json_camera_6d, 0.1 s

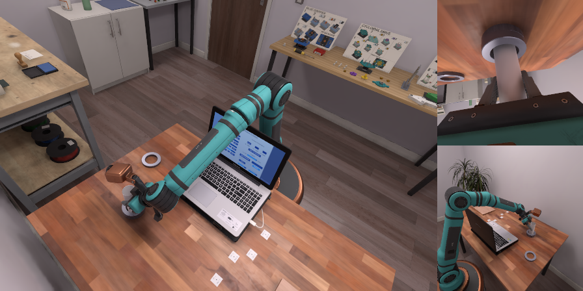R -344 204 913, -73 16 67, -47 60 -65, 46. Base. Camera 916, 11 -69 -71
{"arm": {"position": [-0.344, 0.204, 0.913], "rotation": [0.507, 0.783, 0.360, -0.466, 0.600, -0.651], "gripper": 0.046}, "base": [0.000, 0.000, 0.000]}

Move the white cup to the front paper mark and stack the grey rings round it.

{"arm": {"position": [-0.342, 0.190, 0.900], "rotation": [0.507, 0.783, 0.360, -0.466, 0.600, -0.650], "gripper": 0.040}, "base": [0.000, 0.000, 0.000]}
